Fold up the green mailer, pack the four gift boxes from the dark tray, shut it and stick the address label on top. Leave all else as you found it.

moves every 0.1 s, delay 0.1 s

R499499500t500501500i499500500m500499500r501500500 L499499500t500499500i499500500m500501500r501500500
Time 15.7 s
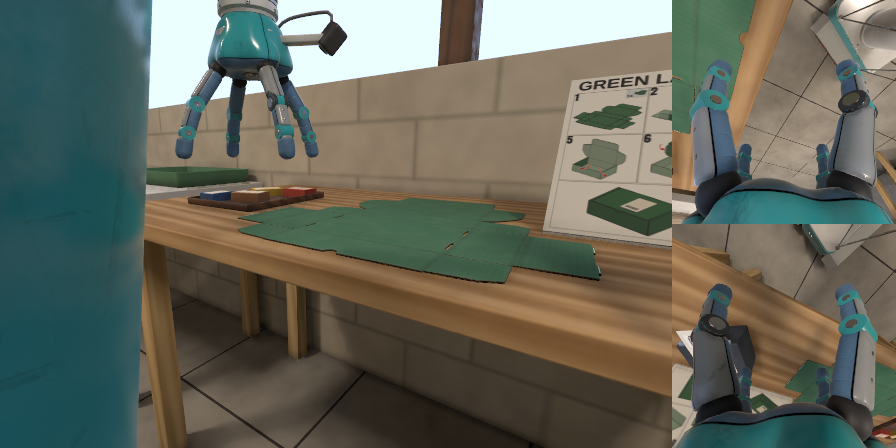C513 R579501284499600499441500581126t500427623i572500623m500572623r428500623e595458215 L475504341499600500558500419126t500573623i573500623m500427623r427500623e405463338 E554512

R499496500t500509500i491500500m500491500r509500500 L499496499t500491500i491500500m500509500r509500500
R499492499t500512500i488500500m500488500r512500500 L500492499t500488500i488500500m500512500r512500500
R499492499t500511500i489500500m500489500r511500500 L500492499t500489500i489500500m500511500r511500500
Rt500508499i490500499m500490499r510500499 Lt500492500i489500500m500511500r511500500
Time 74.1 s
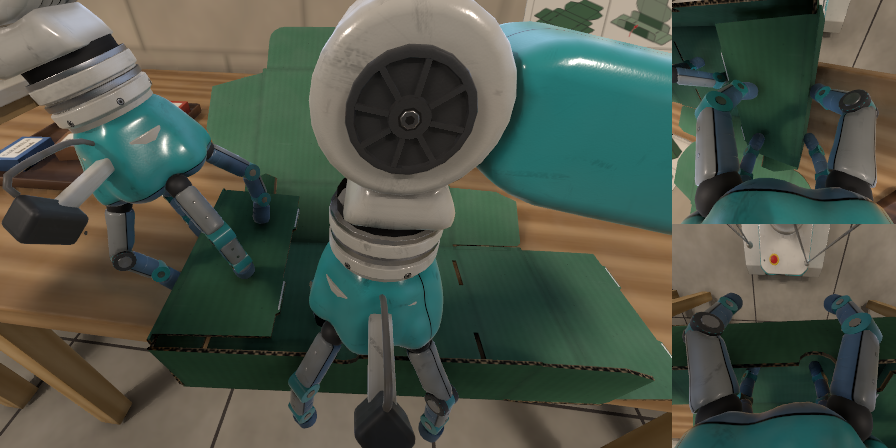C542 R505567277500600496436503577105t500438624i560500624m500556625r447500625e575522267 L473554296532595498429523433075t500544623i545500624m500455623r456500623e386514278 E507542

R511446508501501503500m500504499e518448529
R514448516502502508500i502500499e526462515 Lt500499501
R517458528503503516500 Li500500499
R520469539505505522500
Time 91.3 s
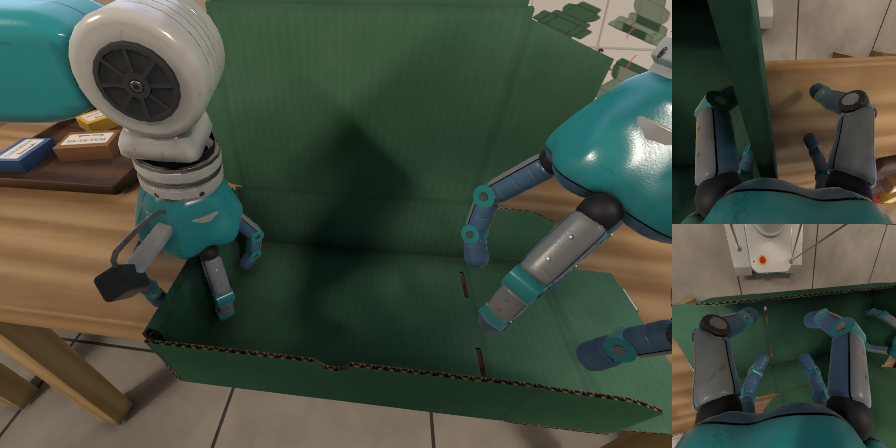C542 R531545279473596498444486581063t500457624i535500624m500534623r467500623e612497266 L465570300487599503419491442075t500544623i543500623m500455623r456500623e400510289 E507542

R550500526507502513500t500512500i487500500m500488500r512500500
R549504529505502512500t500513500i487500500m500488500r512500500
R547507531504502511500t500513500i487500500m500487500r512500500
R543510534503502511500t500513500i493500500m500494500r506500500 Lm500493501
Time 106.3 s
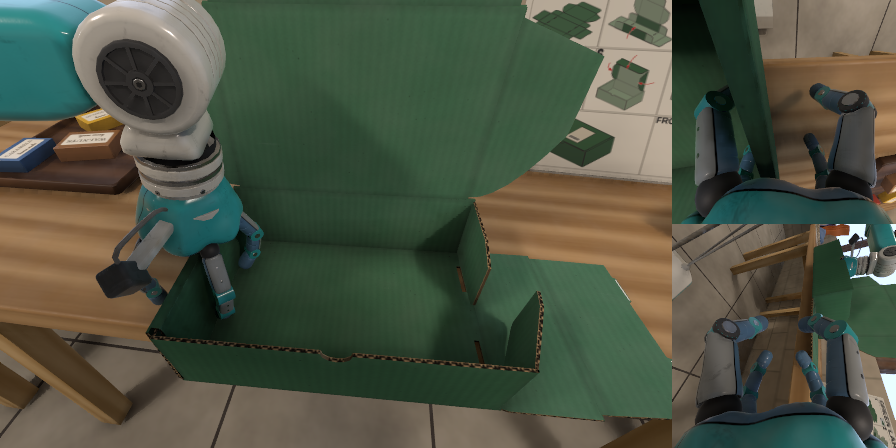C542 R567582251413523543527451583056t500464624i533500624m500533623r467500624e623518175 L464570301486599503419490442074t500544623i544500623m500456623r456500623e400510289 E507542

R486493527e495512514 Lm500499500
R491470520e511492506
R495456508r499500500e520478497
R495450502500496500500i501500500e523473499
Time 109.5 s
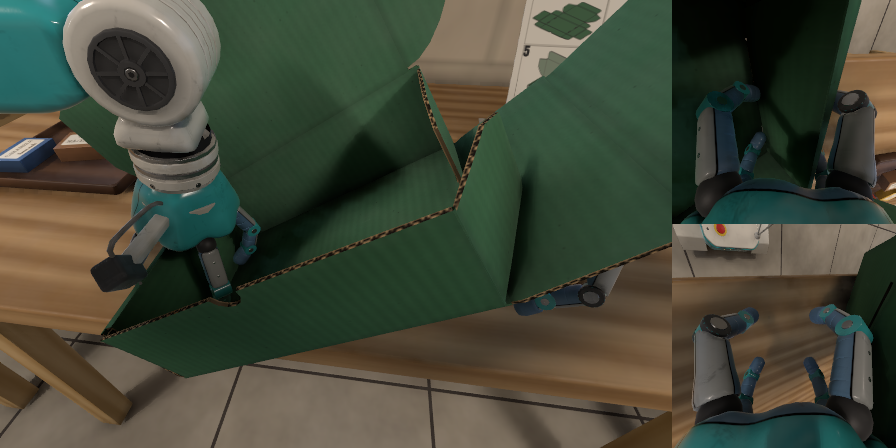C542 R530554292453588506445466577075t500456624i544500623m500544623r456500623e620503255 L464569301487599503420491441071t500544623i541500622m500459623r456500623e399510289 E507542

R496504501497500481500 Li512500503
R496504501498500481500 Lm500483501
R496505502498500481500 Li513500503m500483501
R496507501498500481500 Li514500502m500482501
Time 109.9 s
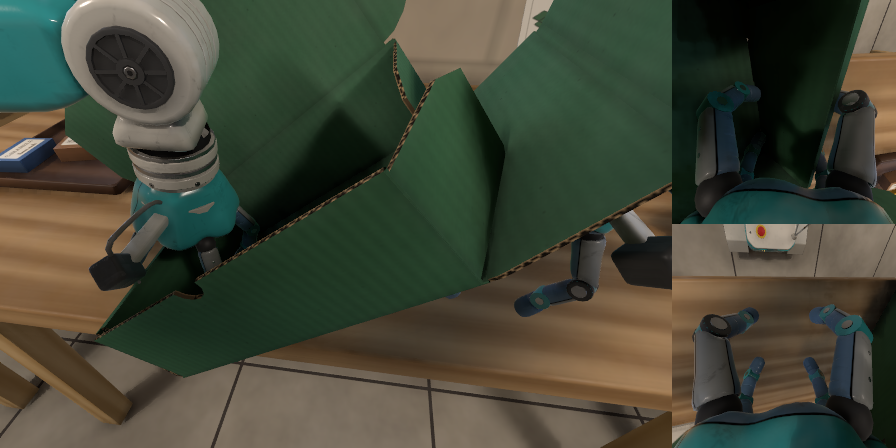C542 R529555292480598503439485578074t500456624i544500623m500544623r456500623e610500267 L464569301487599503419491442073t500545623i541500623m500458623r456500623e399510289 E507542

R496509500497500482500 Li515500502
R494510498497500487500
R497499503500500501500 L497501503499500500500t500496499i516500502m500481500r501500500
Lt500496499m500480500
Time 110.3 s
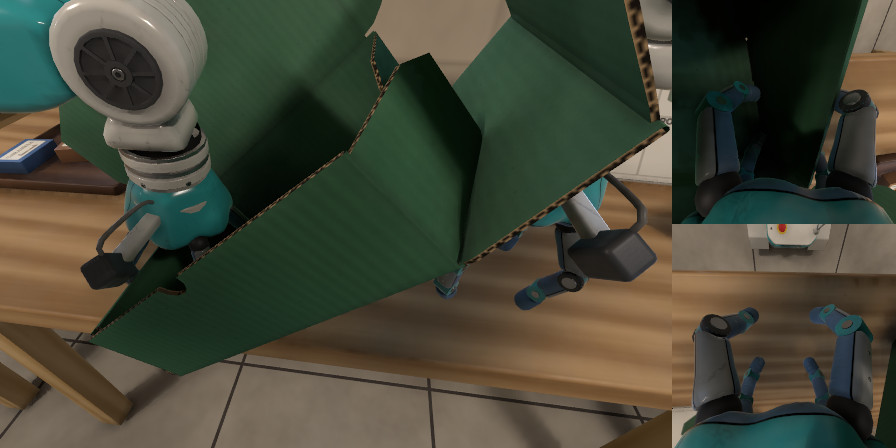C542 R530556294491600503438492578074t500456624i544500623m500544623r456500623e602498273 L462569302489599503419492442075t500547623i542500623m500458623r455500623e397509289 E507542

Li514500501
Lt500500501i509500500m500486499
Lt500501501m500487499
R499500499499500501500 Lt500499500i508500499m500492499r503500500
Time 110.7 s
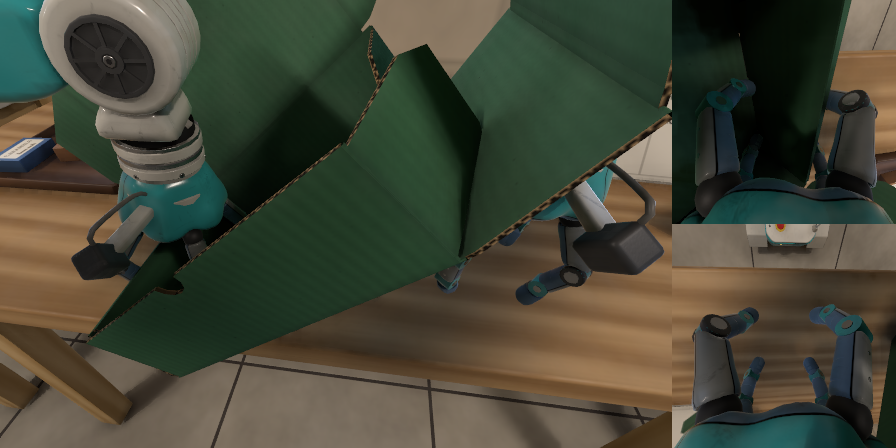C542 R530555294491600504438492578074t500456624i544500623m500544623r456500623e603498272 L461568302488599503419492442078t500544623i548500625m500452624r456500623e396508288 E507542

R501499497500499510500 Lt500490498i490500498m500511498r514500498
R502497496500499520500 Lt500482496i477500495m500525495r526500494
R505496496501499524500 L502504498t500480495i472500494m500528494r526500493
R504496495502499525500 L500504498501499502500t500492499i484500498m500516498r510500498
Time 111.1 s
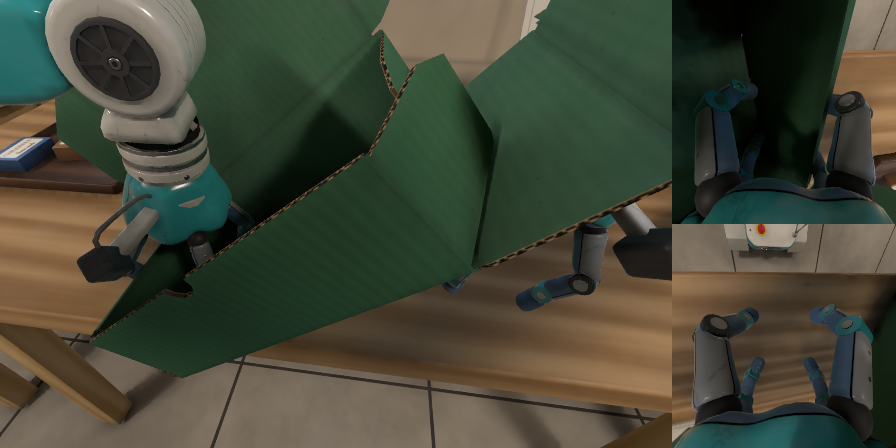C542 R530554293472596504440480578074t500456624i544500623m500544623r456500623e610500266 L463568302489599502419492442060t500533621i542500623m500459623r470500620e397509288 E507542

R503496496502499525500 L498505498t500495500i488500498m500512498r505500500
R504497497501500525500 L499506498500499503500t500501502i497500500m500505500r498500502
R507499498502500525500 L499507498t500502501i500500501m500502500r497500502
R508500499503500524500 L498507498500499503500t500503502i502500501m500499501r495500502
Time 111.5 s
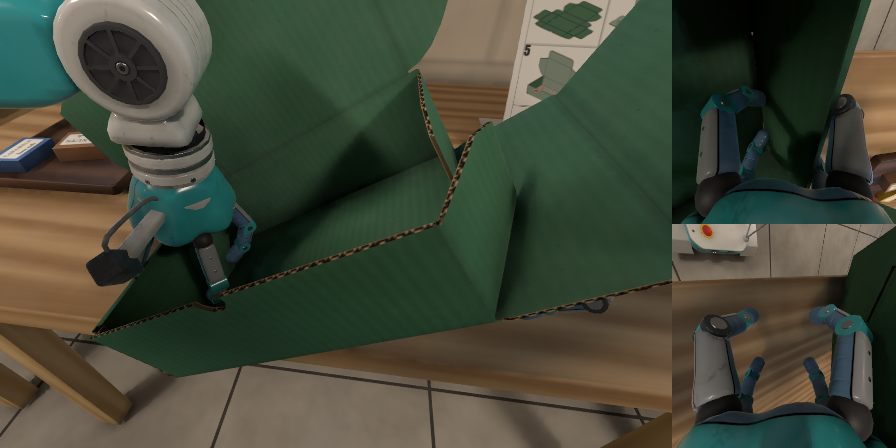C542 R531553291439579506452457576074t500456624i544500623m500544623r456500623e622504251 L463569302488599503420492441048t500528621i534500621m500466621r474500620e398509288 E507542

R509503500503500524500 L498507498t500503501i504500501m500498501r496500502
R511505500502500524500 L498507498499499502500t500503501i504500501m500497501r496500501
R515508499502500524500 L498506498499498502500i504500501m500497501r497500501
R518510497503500523500 L498506498i505500501
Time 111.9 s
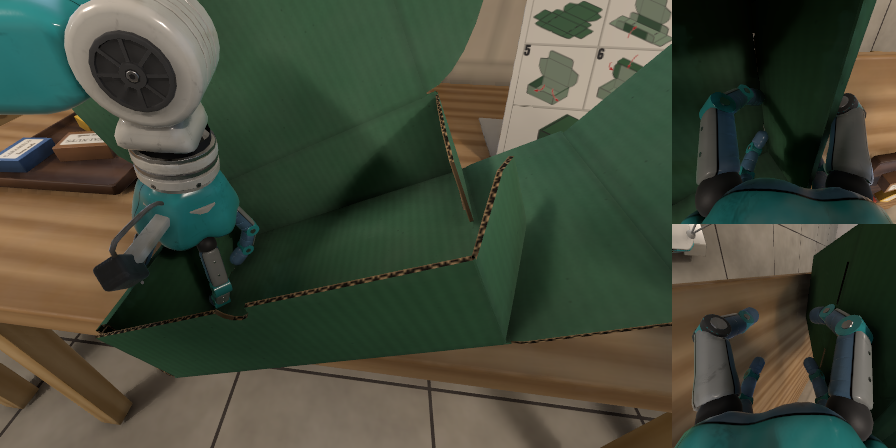C542 R535554291415551508471440575074t500456624i544500623m500544623r456500623e627512235 L464569302487599503420491440055t500532622i536500622m500463622r469500622e399510289 E507542

R525512495503500520500 L498507498500499502500t500501500m500498501r498500500
R530513492503500516500 L499507498t500506501i503500502m500499502r494500501
R531509486507497510500m500500501 L499507498499499502500t500512501i510500502m500492502r488500501
R529503481512494505500 L498507498499499502500i512500502m500491502
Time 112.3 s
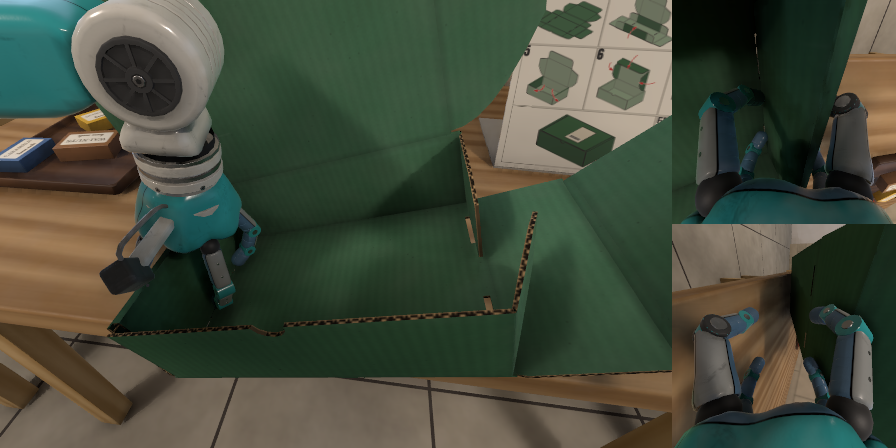C542 R547559288404526510489431572074t500456624i544500623m500544623r456500623e624524220 L464570301486599503421491439059t500535623i536500621m500463622r465500623e400510289 E507542

R527499477515493501500 Li514500502m500489502r493500500
R523498473516493500500 Li515500502m500488502
R517498469511497500500m500501500e509491472 Li517500502m500487502
R511499466504501500500 Li518500502m500487502
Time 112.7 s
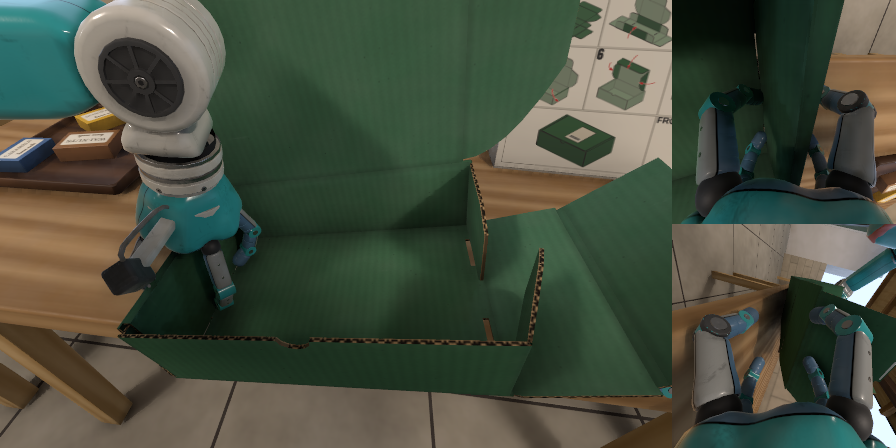C542 R558559277403522506485417554073t500456624i544500623m500543624r456500623e626523210 L464570301486599503421491439069t500544623i537500622m500461622r456500623e400510289 E507542

R506499469495506501500 L499507498i519500502m500486502
R503499474487511503500m500502500 Li519500502m500486502
R500499481482513504500 Li520500502
R498499487480513504500 L499507498499499502500i520500501m500487501
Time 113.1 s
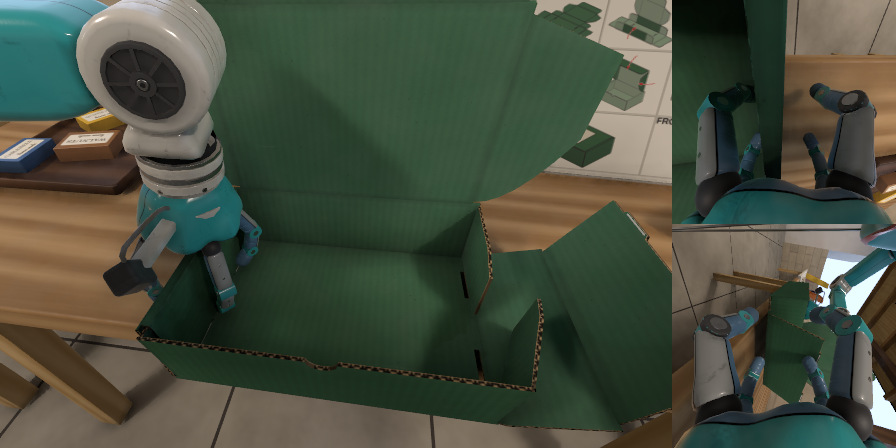C542 R560559265403520515494423564073t500456624i544500623m500543623r456500623e629519195 L464570301486599503421491439073t500544623i541500623m500457623r456500623e400510289 E507542

R497499490480513505500m500502500
R498500491480513505500e503490485 Li519500500m500488500
R499504492481513505500e502491486 L500508498500499503500i520500500
R500509492483513504500e499495485 Li520500499
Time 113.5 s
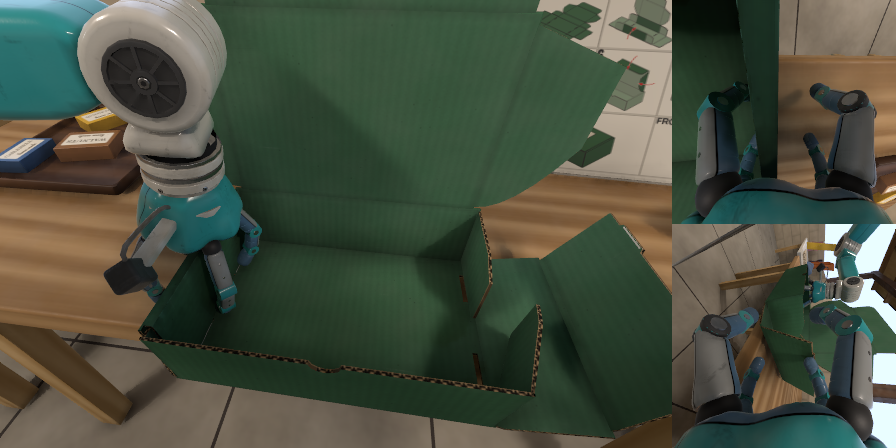C542 R559559261406520528513446583075t500456624i544500623m500545623r456500623e630514186 L464570301486599503422490439075t500544623i542500623m500456623r456500623e400510289 E507542

R502517495490511503500e494504487 L500509498i521500499
R504524498497507501500e489512491 L501510498
R505527500499505500500 Li521500499
R505528500500505500500 L501511497499499503500
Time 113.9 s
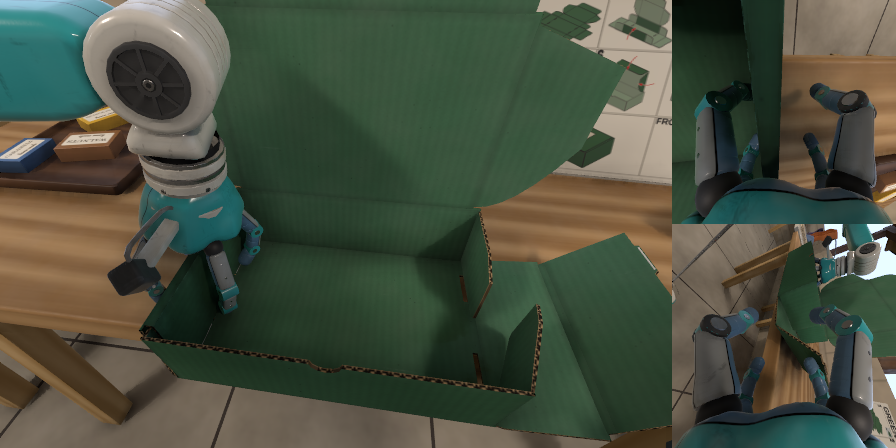C542 R561568259410521539528457586075t500456624i544500623m500545623r456500623e628516181 L464570302485599503422490438075t500544623i543500623m500455623r456500623e401511289 E507542

R504527499m500499500
R503526500 L501511497500499503500i520500500
R501525501
R502525498
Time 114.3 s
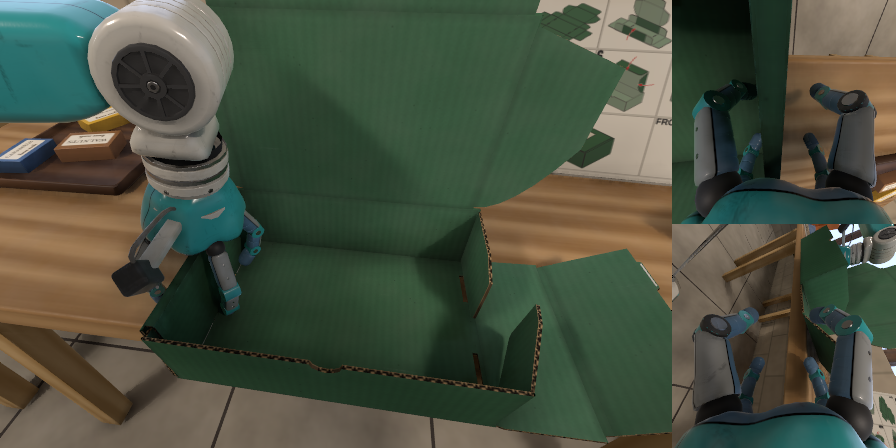C542 R562580259412520542531457585075t500456624i544500623m500545623r456500623e621523180 L464571302484599503423489438075t500544623i544500622m500456623r456500623e401511289 E507542

R507519486
R511508475501500498500e501493485
R516485479506497492500
R518462490511494486500
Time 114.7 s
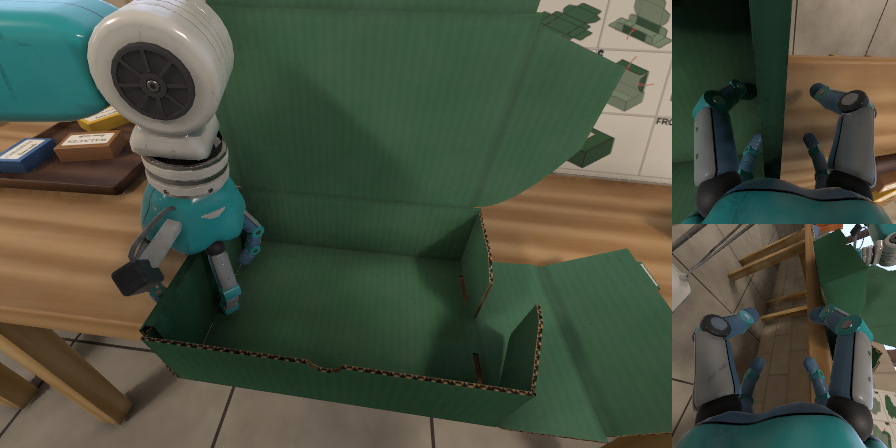C542 R566586251412522542529455584075t500456624i544500623m500545623r456500623e618525178 L465570302484599503423489438075t500544623i544500622m500456623r456500623e401511289 E507542

R518450498514492483500
R516451501514492484500e525455493 Lm500489501
R509470501509495491500e515472498 Li520500501
R503489501
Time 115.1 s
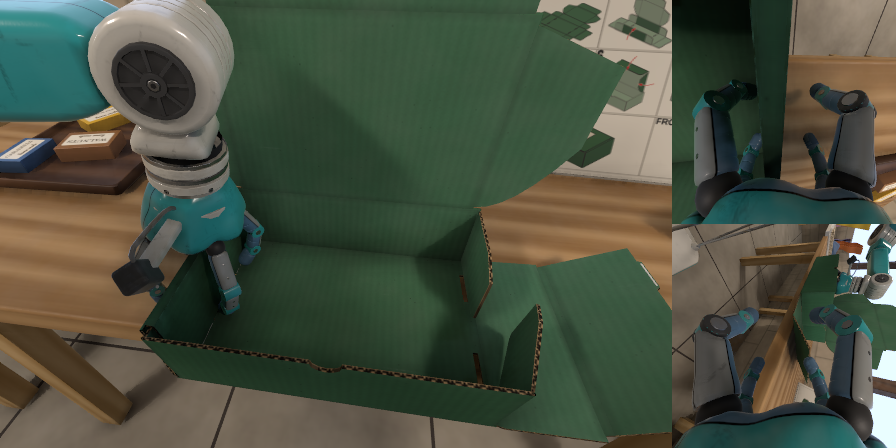C542 R573567250414535538507435576075t500456624i544500623m500545623r456500623e629507173 L465570302484599503423489438075t500544623i544500622m500456623r456500623e402511289 E507542

hold
hold
R489480507499490495500 L501512497
R477461513497480489500
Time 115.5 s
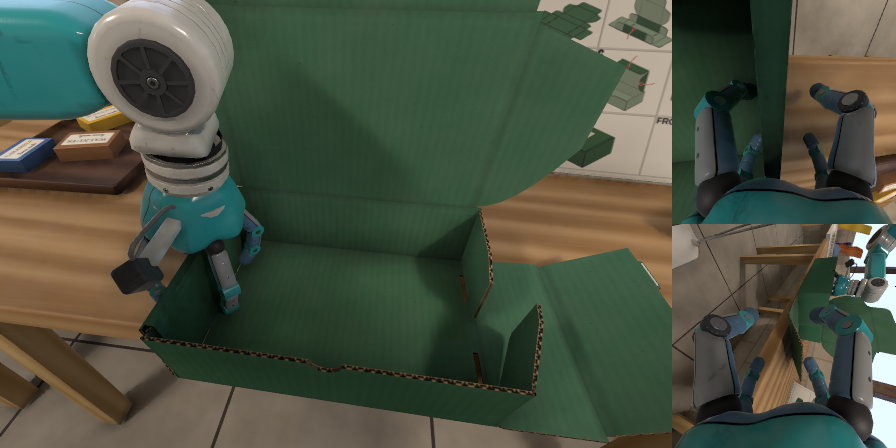C542 R572565250414536536505434575075t500456624i544500623m500544623r456500623e631504173 L465570302484599503423489438075t500544623i544500623m500455623r456500623e401511289 E507542

R471461517496479483500
R470471518496482479500e519475558
R473483519497487477500e508492556 Lm500490501
R474493520497491476500e500509556
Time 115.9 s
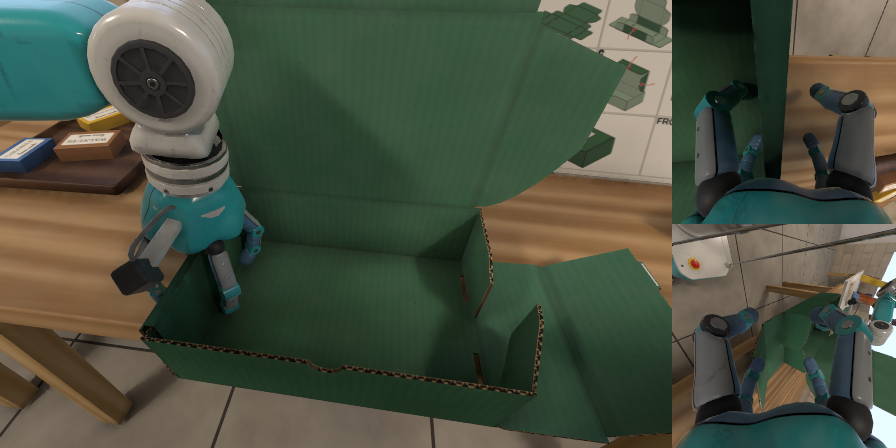C542 R560551256421560509465443574075t500456624i544500623m500544623r456500623e641491195 L465570302484599503423489438076t500544623i544500623m500455623r456500623e402511289 E507542

R475500521498494474500e491523558 Li521500500m500490500
R475503521498496473500
R479508516498500476500 Lm500491500
R483513508499505479500 Li522500500
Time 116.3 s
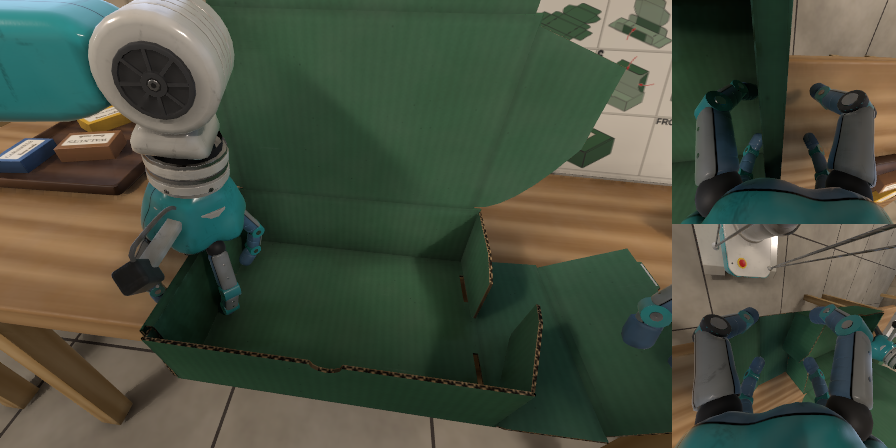C542 R550553264449586500440464571075t500456624i544500623m500544623r456500623e638500220 L465570301484599503423489438076t500544623i544500623m500455623r456500623e402511289 E507542

R487516501499509482500
R488517498499510485500
R481514502499508489500
R473509509499504494500
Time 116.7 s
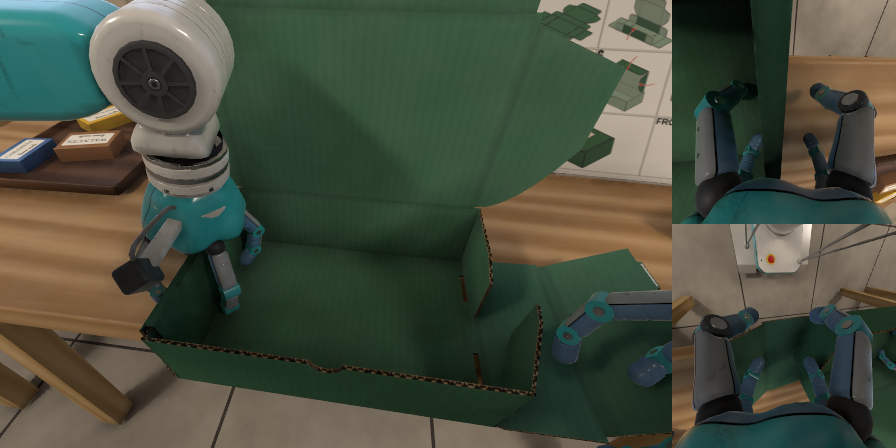C542 R545560265472596504442480579075t500456624i544500623m500544623r456500623e628512235 L465570302484599502423489438076t500544623i544500623m500455623r456500623e402511289 E507542

R467505509500502498500
R464501503 Lm500492501
R465499495500500500500
R469499489
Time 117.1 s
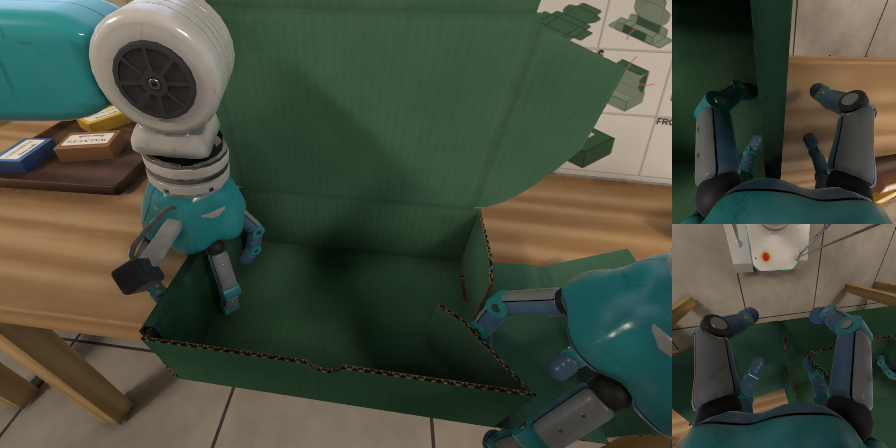C542 R530562267476597504444482581074t500456624i544500623m500544623r456500623e613521246 L465570301484599502422489438076t500544623i544500623m500455623r456500623e402511289 E507542

R480499490
R491499493 Li523500500
R497499495
R499499496
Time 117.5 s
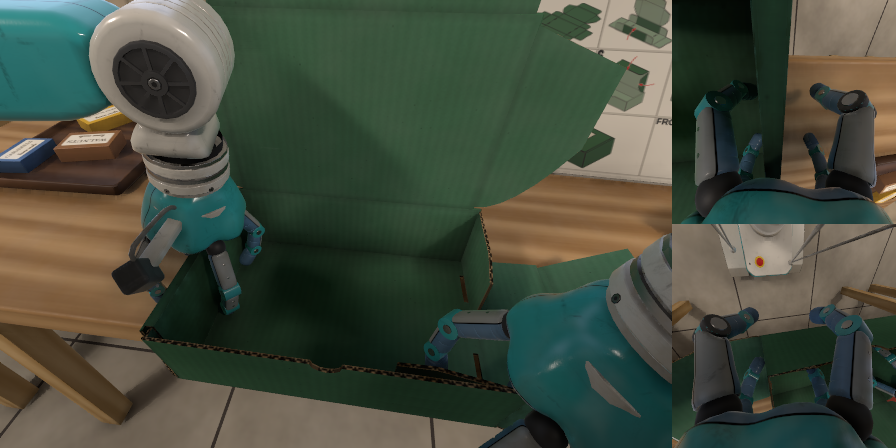C542 R523562263476597504444482581074t500456624i544500623m500544623r456500623e605526249 L465570301484599502422489438076t500544623i544500623m500455623r456500623e402511289 E507542

R508497505 Lm500493501
R521494514500499501500
R532488515500496507500
R538482509501491515500
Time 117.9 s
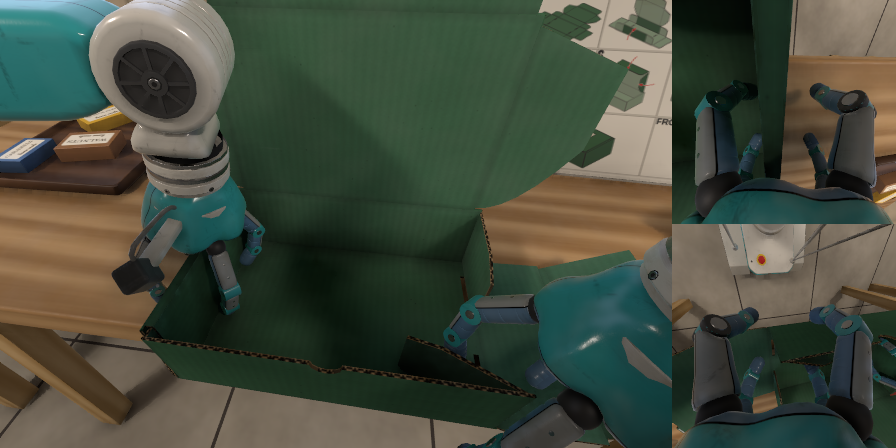C542 R529560266474596504443481580075t500456624i544500623m500545623r456500623e609524248 L465570301484599502422489438076t500544623i544500623m500455623r456500623e402511289 E507542

R541481500502491521500
R541483493502494525500
R540487486502499527500
R538491482502503527500 Li524500499m500494501
